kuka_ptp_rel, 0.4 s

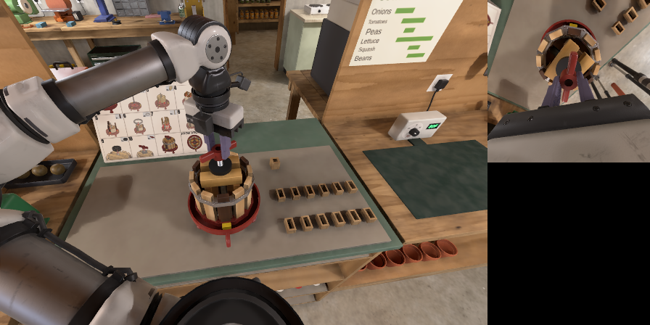R joints -67 111 66 120 60 98 -22, 606 -1 1148, 0 0 -100, -61 -79 0, 29. Torso joints 677. Base. Camera 250 -11 1470, 69 -10 -72, -14 -99 0

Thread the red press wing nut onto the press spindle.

PTP_REL {A1 -0.12, A2 -0.62, A3 0.94, A4 0.82, A5 0.93, A6 -0.74, A7 -0.11}
GRIP(18.1)
